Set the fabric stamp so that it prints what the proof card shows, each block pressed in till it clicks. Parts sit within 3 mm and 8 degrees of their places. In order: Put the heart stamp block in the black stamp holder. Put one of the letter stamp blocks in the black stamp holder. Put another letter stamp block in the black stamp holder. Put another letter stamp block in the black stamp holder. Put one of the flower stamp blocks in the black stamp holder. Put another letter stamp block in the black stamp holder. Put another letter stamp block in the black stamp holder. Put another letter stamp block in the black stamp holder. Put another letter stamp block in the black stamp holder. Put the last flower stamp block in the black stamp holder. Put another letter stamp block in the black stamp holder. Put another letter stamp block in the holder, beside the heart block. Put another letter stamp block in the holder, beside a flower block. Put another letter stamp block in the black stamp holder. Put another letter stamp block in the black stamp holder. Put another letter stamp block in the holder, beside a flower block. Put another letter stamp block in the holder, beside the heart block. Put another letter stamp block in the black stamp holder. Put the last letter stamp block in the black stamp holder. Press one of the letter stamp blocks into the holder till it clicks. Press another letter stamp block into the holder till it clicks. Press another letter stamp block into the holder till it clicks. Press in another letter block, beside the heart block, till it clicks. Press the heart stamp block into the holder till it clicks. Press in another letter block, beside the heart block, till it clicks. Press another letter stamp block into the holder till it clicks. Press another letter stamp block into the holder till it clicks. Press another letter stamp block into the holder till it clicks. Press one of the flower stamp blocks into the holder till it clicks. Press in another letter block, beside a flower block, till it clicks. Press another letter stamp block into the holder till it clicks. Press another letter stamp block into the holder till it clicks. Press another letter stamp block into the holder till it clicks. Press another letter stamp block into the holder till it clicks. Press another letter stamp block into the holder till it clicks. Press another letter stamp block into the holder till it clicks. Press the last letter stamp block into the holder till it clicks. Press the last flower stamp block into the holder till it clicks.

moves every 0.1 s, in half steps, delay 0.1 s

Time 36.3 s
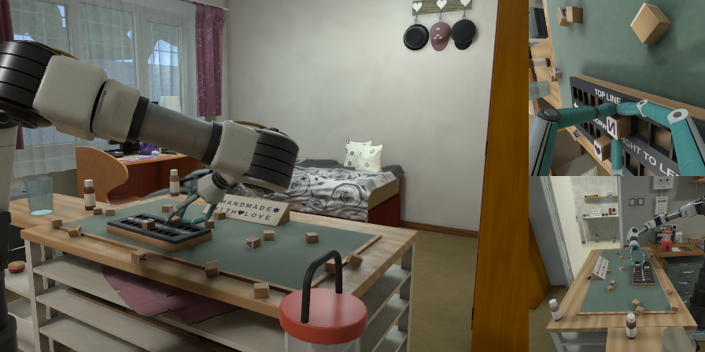C510 R441584561438563546512565425025t500493699i505503700m462522700e500524441

R515454494495508496500
R529452479489516495500
R551458461481532491500i500500499m499501499
R568468447476544487500
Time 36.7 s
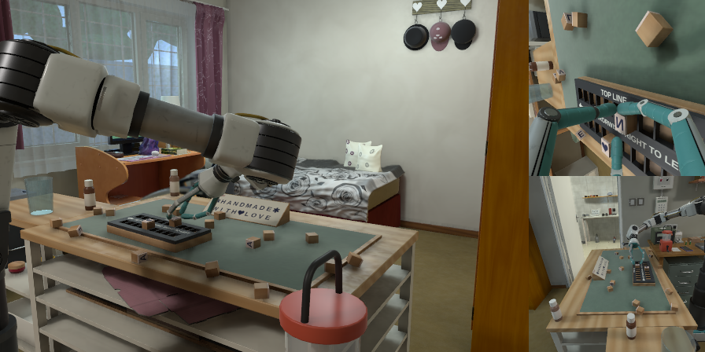C510 R443579561440565546510564424025t500493699i506504700m462522700e502519440

R576478441471558484500
R576484438471566484500
R571488442474572484500
R568492444480576485500
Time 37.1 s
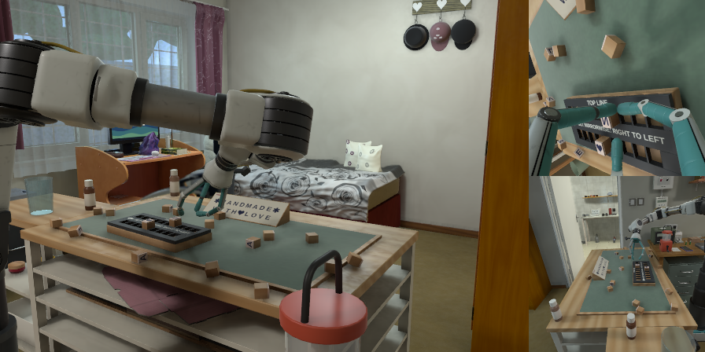C510 R456576553458575551493553415026t500493699i506504699m461523700e506507431

R565496446484578484500
R563498447490580485500
R563500447495580486500
R564502449501580487500e501478467
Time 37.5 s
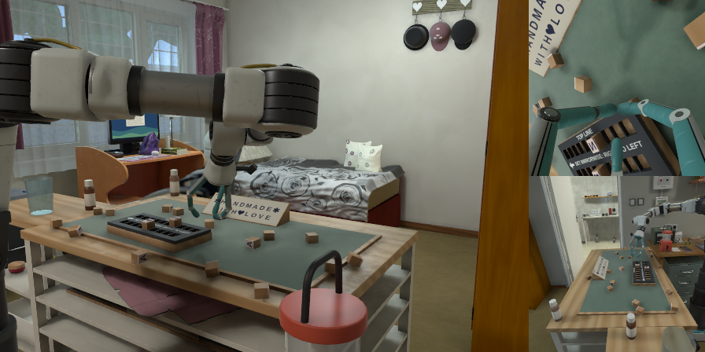C510 R469576545486583554463547420026t500493699i506504699m461523700e507498423

R568504447508580487500
R569506448515578487500
R572510446521576488500
R575514444523572488500
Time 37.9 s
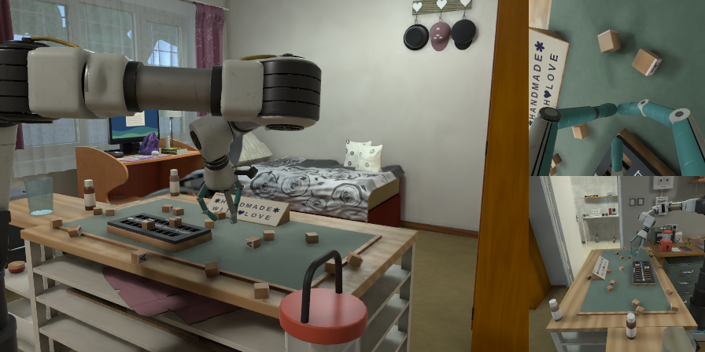C510 R481577537515581556437552442026t500493699i506504699m461523700e507496418

R573516448525562490500
R567520452523552491500
R552520460520536493500
R538518470514524495500e497506475
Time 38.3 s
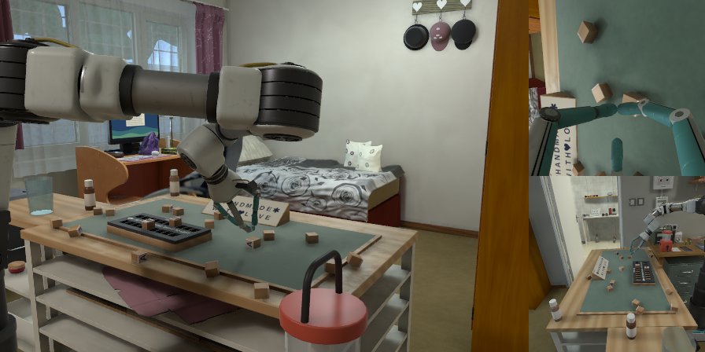C510 R495579528539573556425561474026t500493699i506504699m461523700e507500413

R522512482508514497500e498502484
R509506491
hold
hold
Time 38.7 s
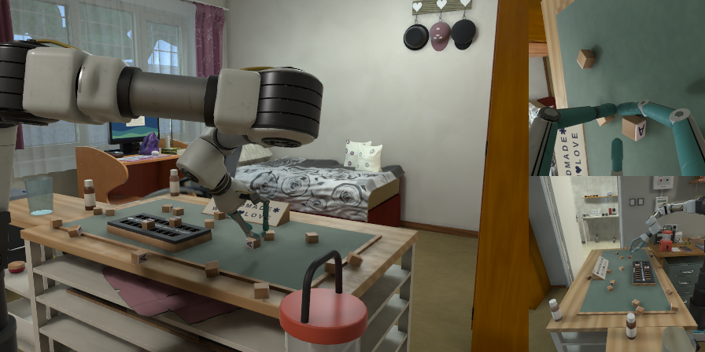C510 R501582525546569556424563486026t500493699i506504699m461523700e507501411

hold
R487504507
R480512514
R472524520502502499500
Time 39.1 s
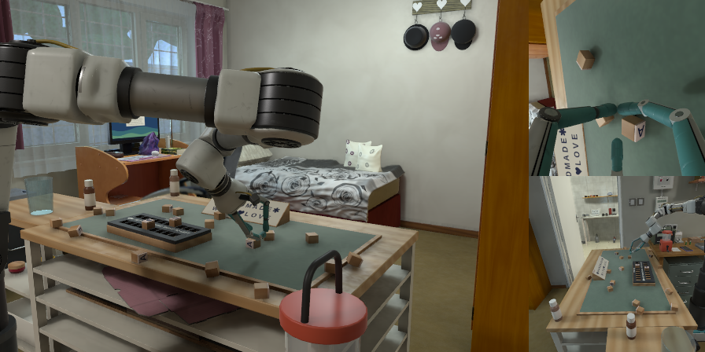C510 R500582525547568556424563486026t500493699i506504699m461523700e507501411

R472532520
R478534514
R486534508
R491530504
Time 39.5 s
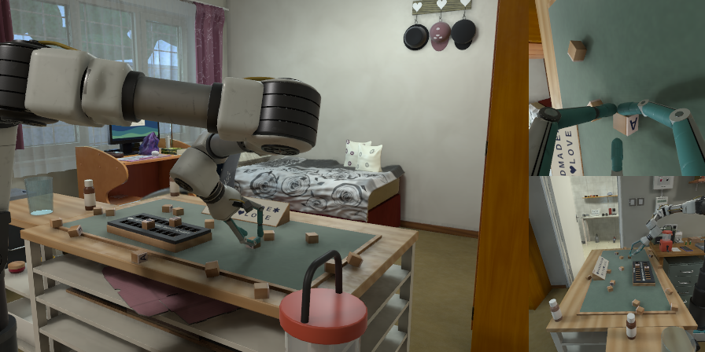C510 R497587528547568556424564487026t500493699i506504699m461523700e507504417

R492526503
R494518502
hold
hold
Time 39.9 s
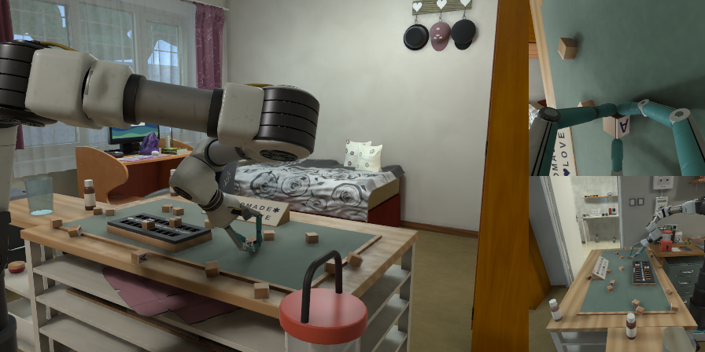C510 R496591528548568556424564488026t500493699i506504699m461523700e506507419

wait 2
Rm504498500
Rm502499501
Rm502499501
Rm502499501
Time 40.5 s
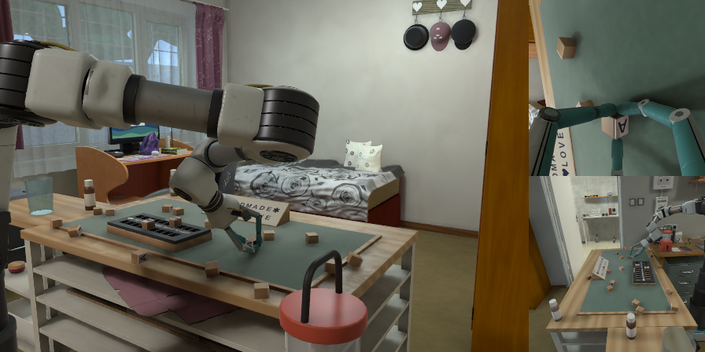C510 R496592528547568556424564487024t500493699i506504699m464521700e506507419

Rm502499501
Rm502499501
Rm502498501
Rm503498500
Rm503498500
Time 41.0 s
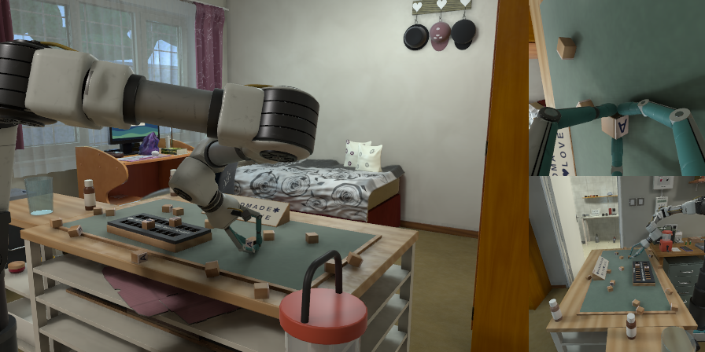C510 R496592528547568556424564487023t500493699i506504699m466520701e506507419

Rm504498500
hold
Ri499499500m503498500
Rt500501501i498499501
Rm503498500
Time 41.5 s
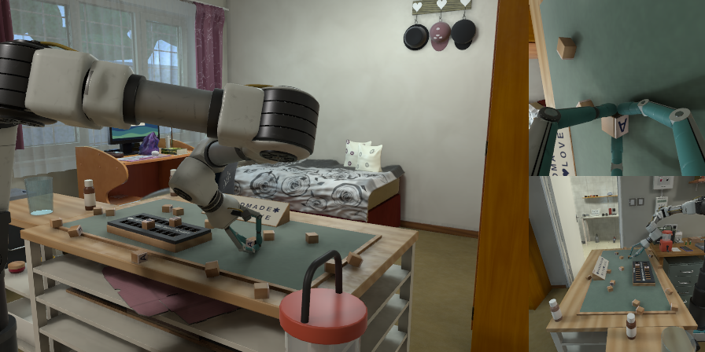C510 R496592528547568556424564487020t500493699i506504699m469518702e506507419

R497494500
R497480500t500502499i498499499
R494462502500502503500i499500499
R478442511502508513500e504472499
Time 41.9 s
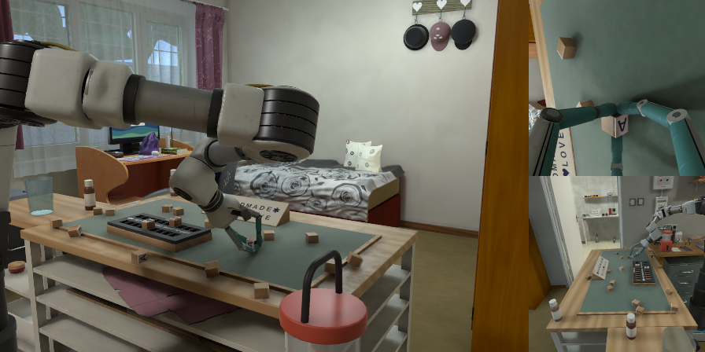C510 R496591528547568556424564487020t500493700i506503700m469518702e506507419

R457428523505514528500
R429424541508524549500
R405428556508534566500
R388438568507546581500e501492566
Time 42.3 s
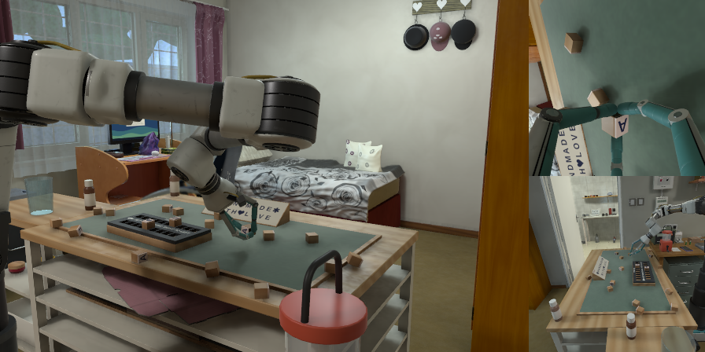C510 R491582531543572555416554493020t500494700i506504700m469518702e507503421

R380450573505554593500e495504575
R379460575501560598500e490512579
R380468573495564600500e488522575
R384474571488566597500e485530575
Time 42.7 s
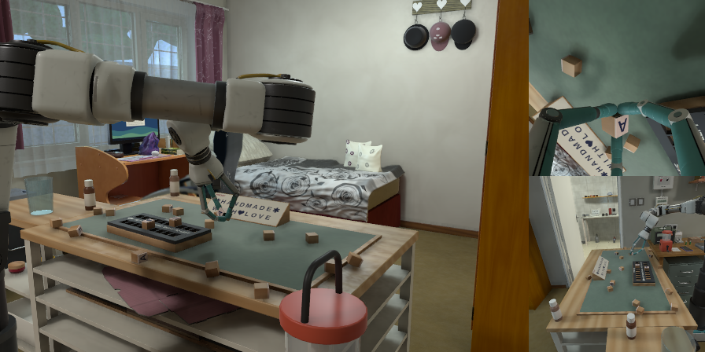C510 R473575541520585548403512519020t500494700i506504700m469518702e506503433

R385480570483568596500e479538577
R385484573476570593500e474544580
R380490573469568591500e468550582
R375494577466566586500e459552591
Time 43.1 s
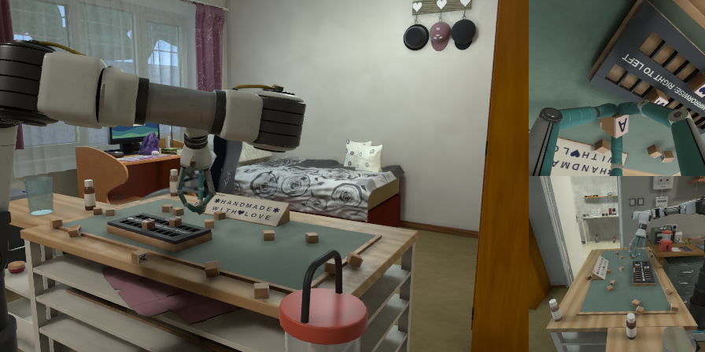C510 R453572551489592538422468554020t500494700i506504700m469518702e503508446

R376498574464560577500
R392500562469546559500
R411502547476530542500e476490559
R431502534484520529500e492434547
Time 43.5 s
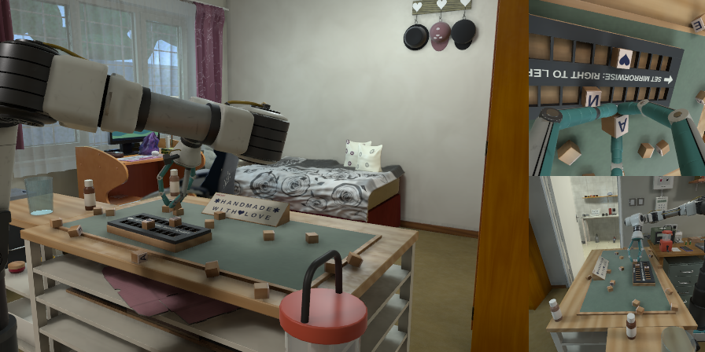C510 R433572562462588529462456581020t500494700i506504700m469518702e496515461

R449504529488516521500e499406540
R463512524492514516500e496430532
R472518520493512510500e494462522
R481516511e493488515
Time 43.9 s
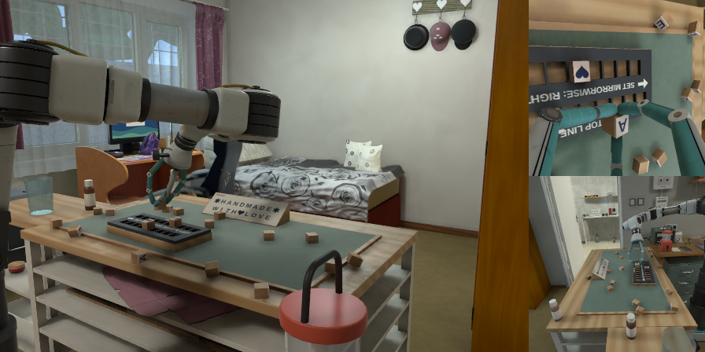C510 R422572567453584526476460588020t500494700i506504700m469518702e494505468

Re496500508
hold
hold
hold
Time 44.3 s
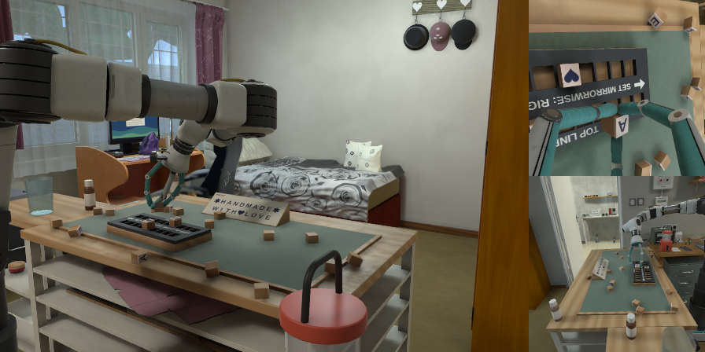C510 R420575569451584525480461590020t500494700i506504700m469518702e493503470

R495508496503500500500
R494518495
R493528493
R494528495
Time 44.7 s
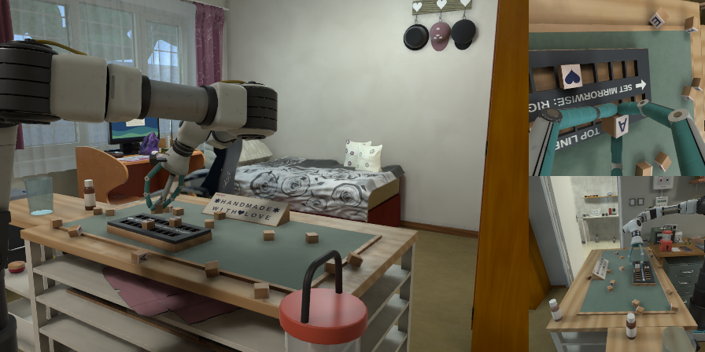C510 R420576568451583526480460589020t500494700i506504700m469518702e494504470

R496524498
R497516500
R496510501
R494506502
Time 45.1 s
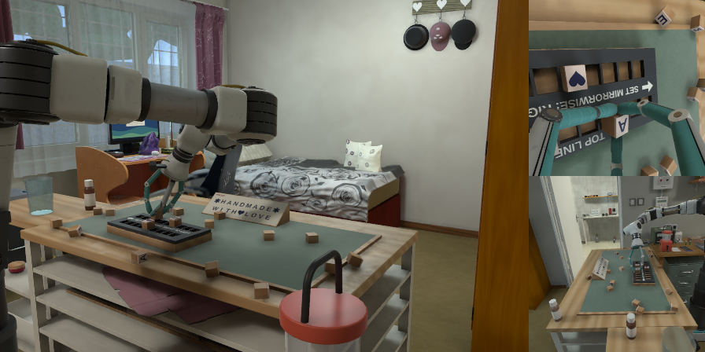C510 R420580568451583526480460589020t500494700i506504700m469518702e494506470

R493504505
R496502505503498500500
R500506500512498503500
R501510492525500504500
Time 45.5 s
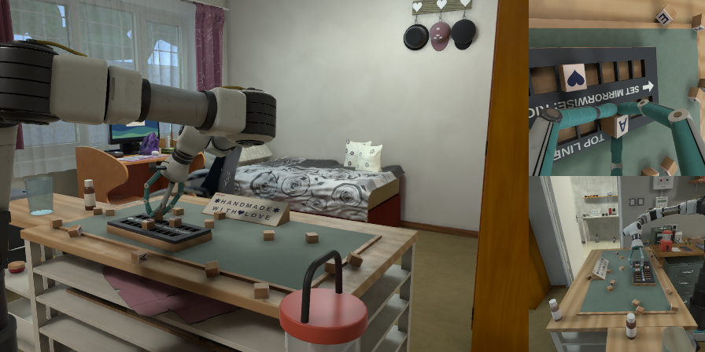C510 R419581569451583527479459589020t500494700i506504700m469518702e493507470

R503516483536500509500
R503518483543502511500t500499500
R502516486531500509500i498499499
R500510493519500506500
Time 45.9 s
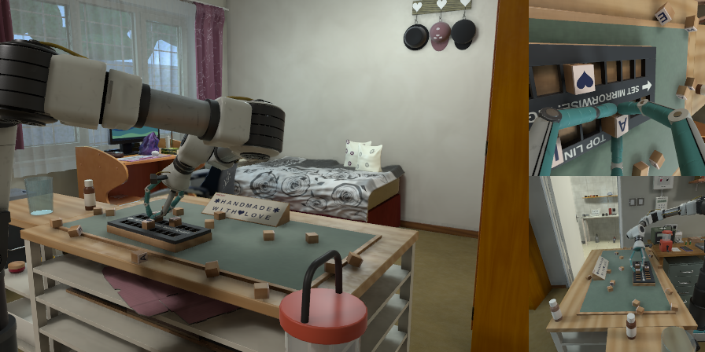C510 R420583568447574541482443580020t500493700i506503700m469518702e497512461

Rt500501499i497500499
Rt500503499i497501499
hold
hold
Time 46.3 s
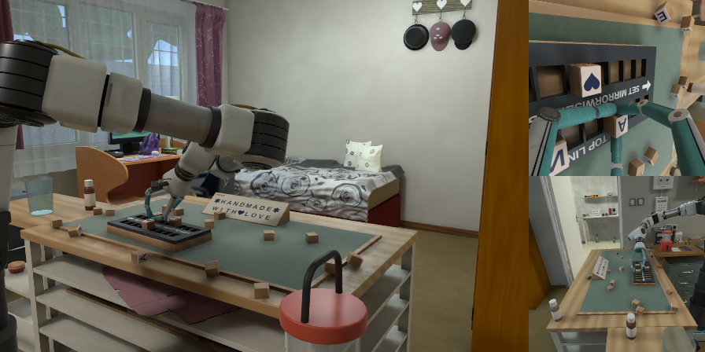C510 R420584567445571545483439577019t500493699i506503699m469517702e498516457

Rt500500501i500499500m495503500
hold
Rm495503500
R497498500m496502500
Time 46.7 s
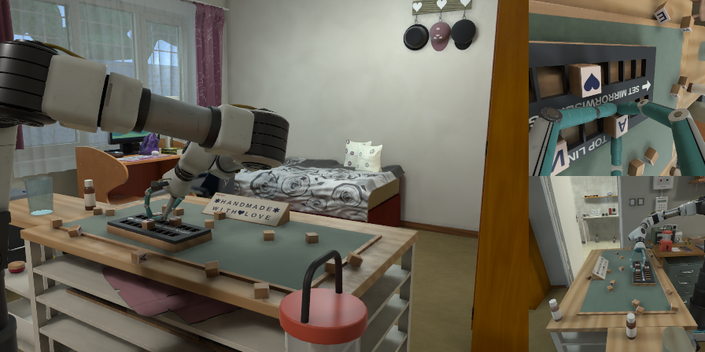C510 R420584567445571545483439577023t500493700i506503700m465520702e498516456

Rt500500499m498501500
Rt500499499i499500500
hold
hold
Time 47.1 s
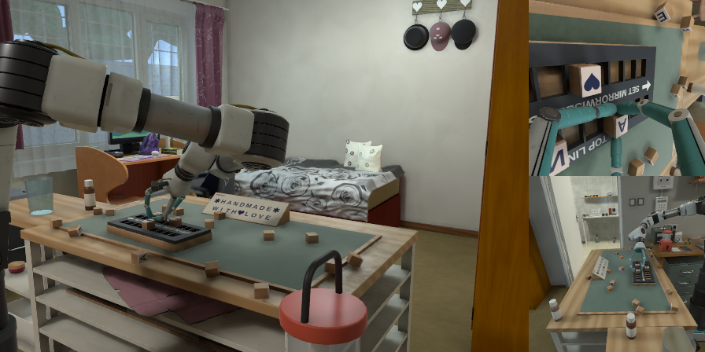C510 R420584567445571545483439577025t500492699i506503700m463521702e498516456

Rt500501500
Rt500503500
Rt500502500i498500499
hold
Rt500501500i499500499
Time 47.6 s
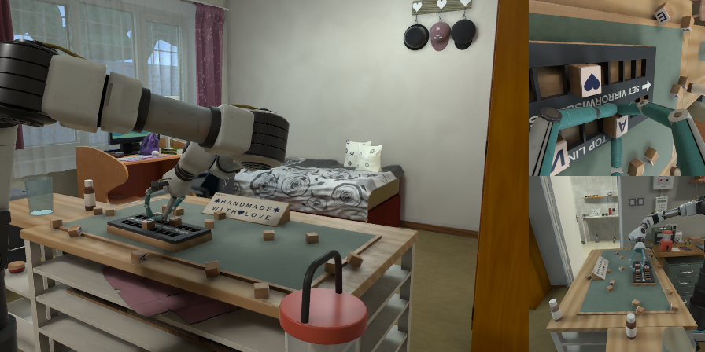C510 R420584567445571545483439577024t500494700i506504700m463521702e498516456

Ri500499500
R497496500
R495482496i500499500
R489468495502500499500t500500499
R466458490502494496500
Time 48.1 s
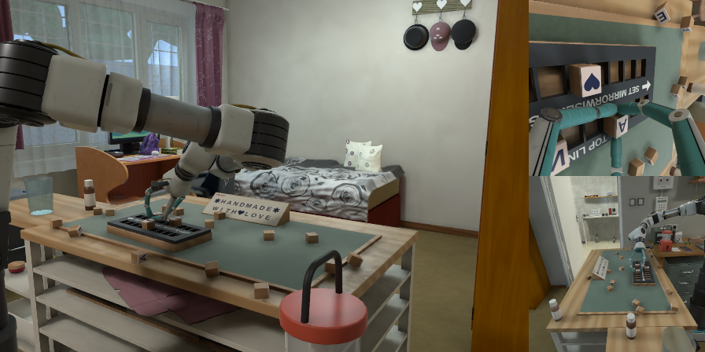C510 R420583567445571545483439577024t500494700i506504700m463521702e498516456

R438458485504486492500t500499500m499501499
R400468481508472487500m498501499
R372480479512460482500m498502499
R354492474514448478500t500501500m498501499e464484580
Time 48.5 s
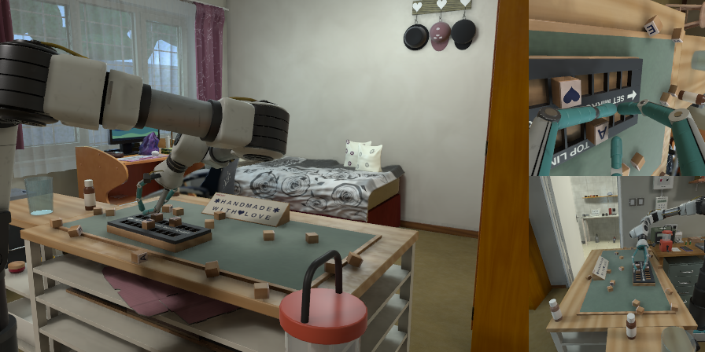C510 R413577565445572543477438575026t500493699i506503700m462521701e498512459

R347500475517440476500m499501499e455488589
R344510471518436477500m500500499e446496593
R345516473518438480500m501500499e439508590
R357524475516446484500e436516583
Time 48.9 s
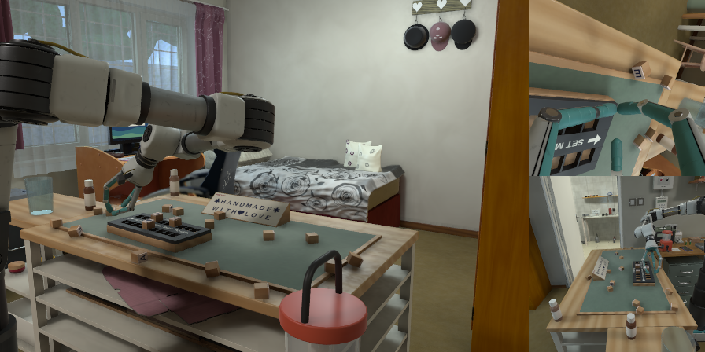C510 R390577561443575533449436558027t500493700i506503700m460523700e491510473

R375530476513454488500e440520570
R403532481509468491500
R431530486507478495500
R460520492
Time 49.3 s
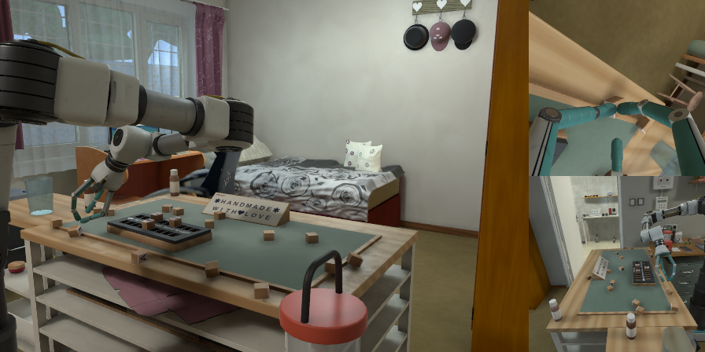C510 R370582556441578523432437537026t500493700i506503700m461522700e481512485

R479512495
hold
hold
hold
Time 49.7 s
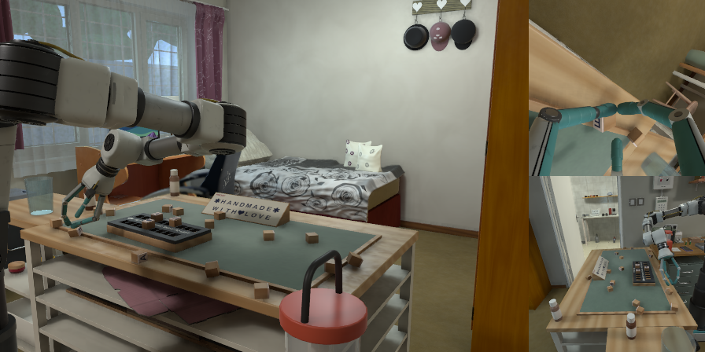C510 R365585555441578521429437533026t500493700i506503700m461522700e478514487

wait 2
R497502510499500498500
R497508520496500498500
R495518528493498497500
R497526530
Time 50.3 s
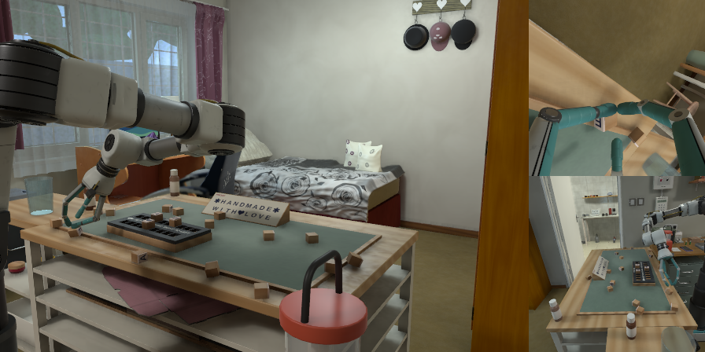C510 R365585557441578520429438533026t500493700i506503700m461522700e477514488

R496530522
R498532514
R497528507
R498526504
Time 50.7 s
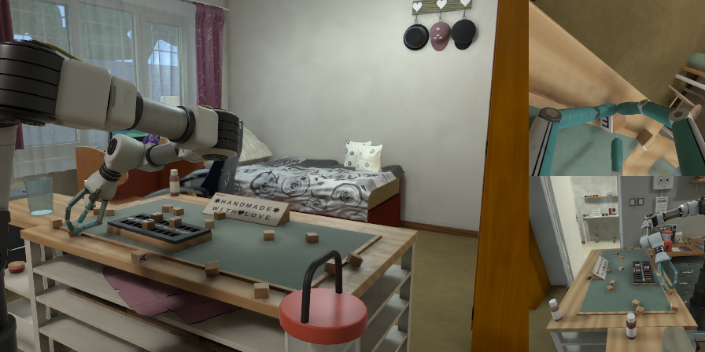C510 R365590560441579518429439534026t500493700i506503700m461522700e474517490

hold
hold
R497502500
hold
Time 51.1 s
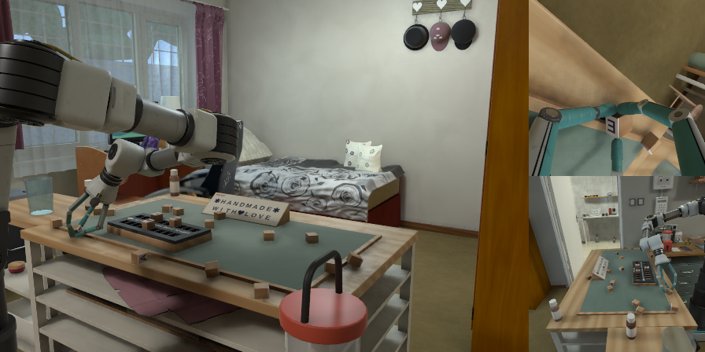C510 R365593561441579518429439534026t500493700i506503700m461522700e473519490

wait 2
Rm505497500
Rm502499501
Rm502499501
Rm502499501
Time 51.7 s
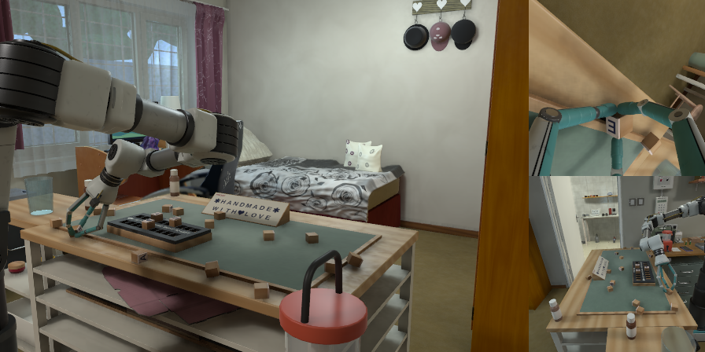C510 R365593561441579518429439534024t500493700i506503700m464521700e473519490

Rm502499501
Rm502499501
Rm502499501
Rm503498501
Rm503498500
Rm504498500
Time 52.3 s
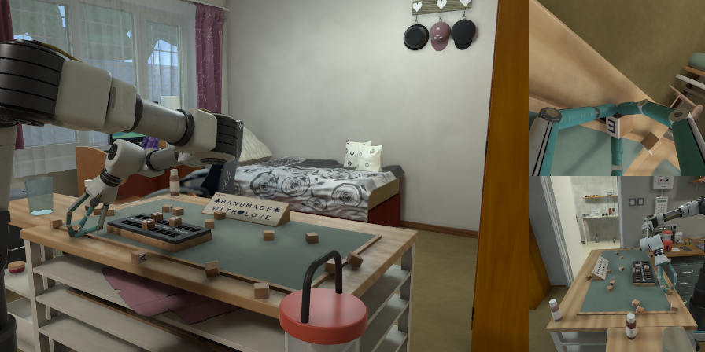C510 R365593561441579518429439534021t500493700i506503700m468519702e473519490

Rm504498500
Rm504498500
Rm504497500
Ri499500500
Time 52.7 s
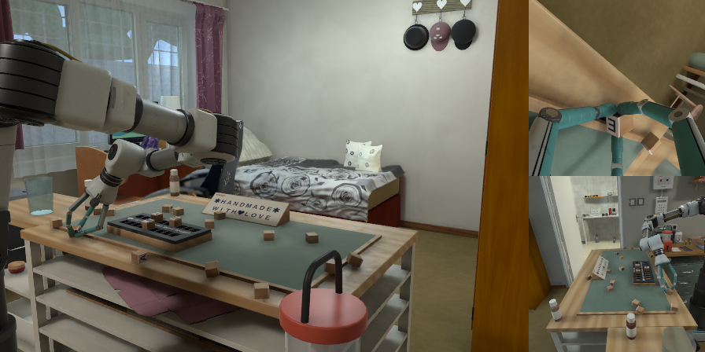C510 R365593561441579518429439534020t500493700i506503700m469518702e473519490

R497496500t500501500i498500500
R497482500502498499500t500502499i497500500
R497466500505494497500
R503446500520478490500i496500499
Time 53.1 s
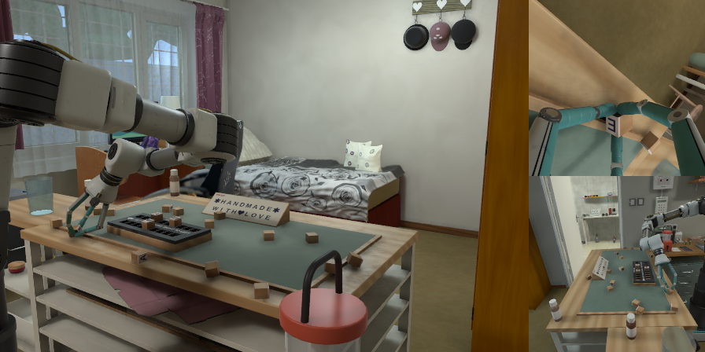C510 R365592561441579518428439534019t500494699i506503700m469518702e473519490

R511434502537458483500
R526430506557434474500
R539430509573416465500
R548440512582404456500
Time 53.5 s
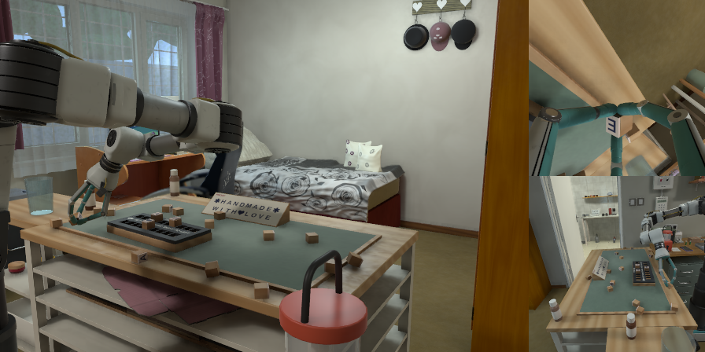C510 R368583561444580521419442504019t500494699i505504700m469517703e476513490

R554450513584398452500
R557460514583394448500
R558468515582392446500
R560476516580392443500e529466475
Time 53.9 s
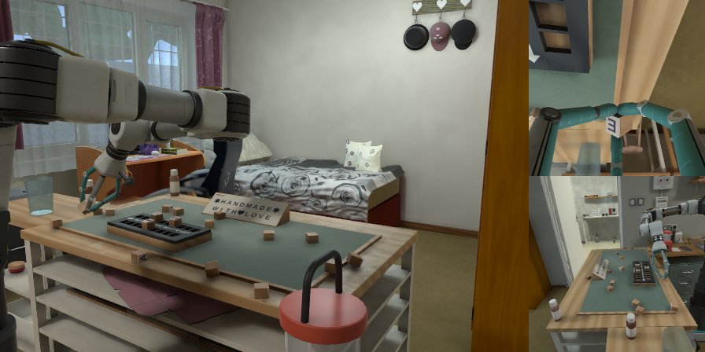C510 R377575564450582529424475440019t500494699i505504700m469517703e480507487

R563480516579392441500
R567484518576392438500
R570488519572394436500
R573494519566402438500
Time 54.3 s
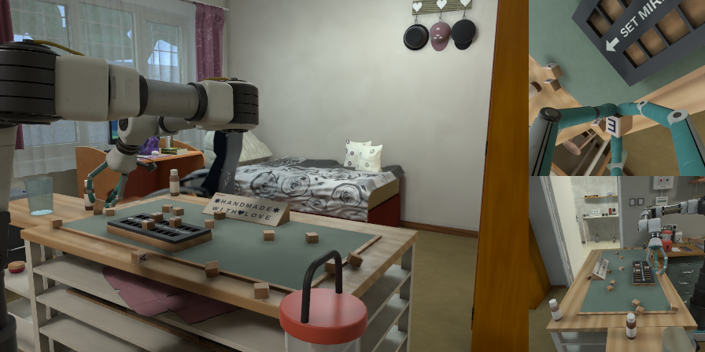C510 R388572567456582537471526408019t500494699i505504700m469517703e485502483

R570500519556416445500
R558508515541438458500
R539516509525460473500
R521516505514478485500
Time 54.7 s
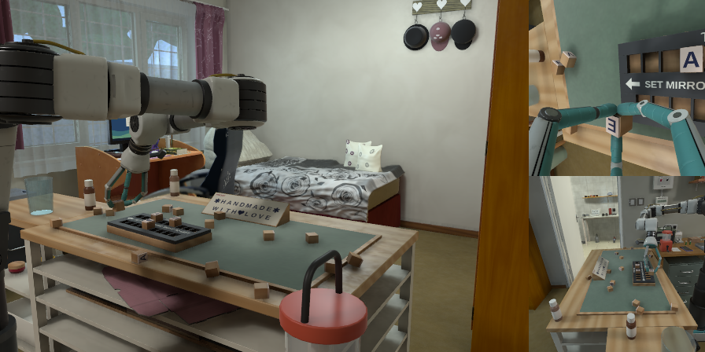C510 R399573571461581543521554418019t500494699i505504700m469517703e489500478

hold
hold
hold
hold
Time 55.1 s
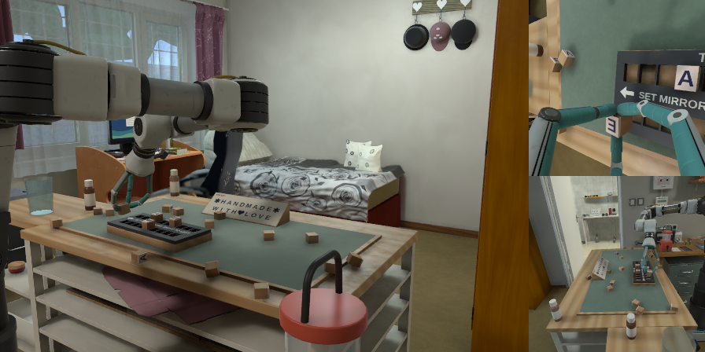C510 R401574571462581544529556422019t500494699i505504700m469517703e489501477

R496506501494496495500
R495514503490492490500
R495522503490492490500
R497526502
R497522500
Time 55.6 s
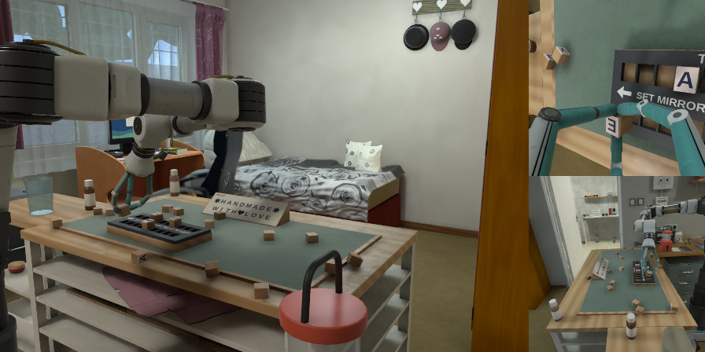C510 R401576572464584540533552421019t500494699i505504700m469517703e488501480

R497516500
R496510501
R491506501
R490504500
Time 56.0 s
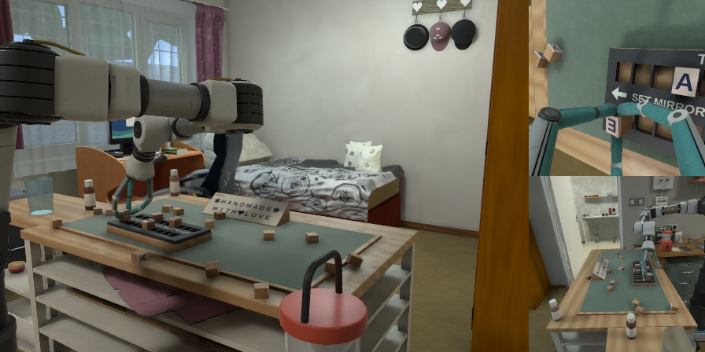C510 R401580572464585539535551421019t500494699i505504700m469517703e487502480

R490502497
R498506497499500513500
R505510497499500526500
R513518498501500539500
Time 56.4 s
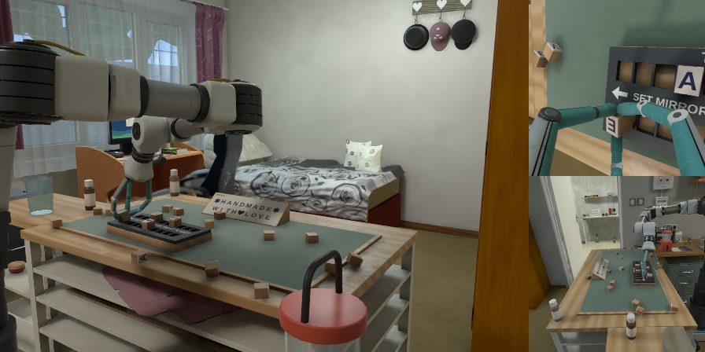C510 R400580572464585539534551421019t500494699i505503700m469518702e487503481

R517520496503500542500t500500501e524588431
R513516498504500534500t500501501
R506510498i497501499
Rt500502499
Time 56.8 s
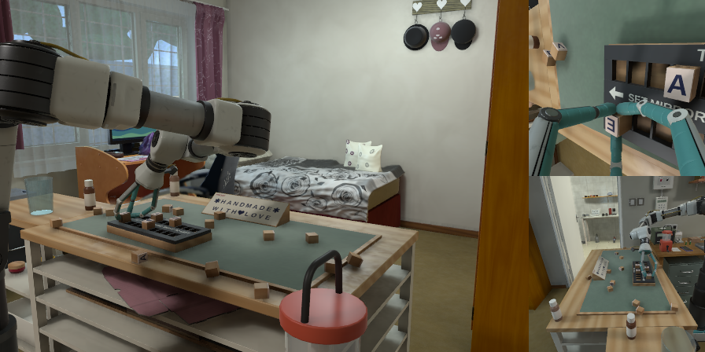C510 R402583571448576539523557421019t500493700i506503700m469517702e490514472

Ri497500499
hold
hold
Rt500500499i500500499m495503500
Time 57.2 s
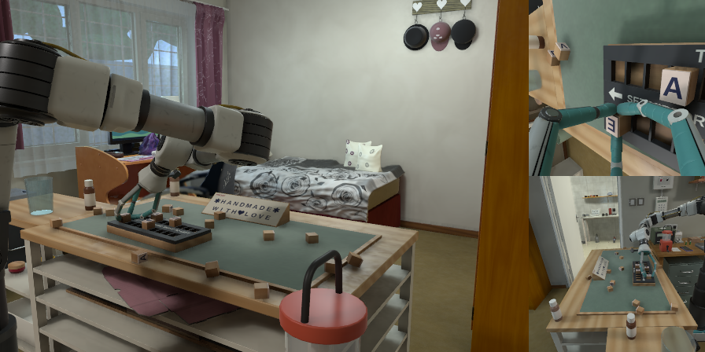C510 R402583572445573540521558422019t500493700i505503700m469517703e491517470

hold
Rm494503501
Rt500500501i500499500m497502499
Ri500500501
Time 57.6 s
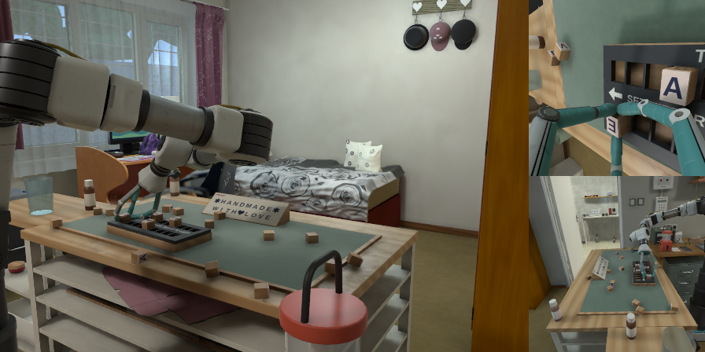C510 R402583572445573540521558422023t500493699i506504699m465520703e491517470

Rm498501499
Rm498501499
Rm498501499
Rm498501499
Rm499501499
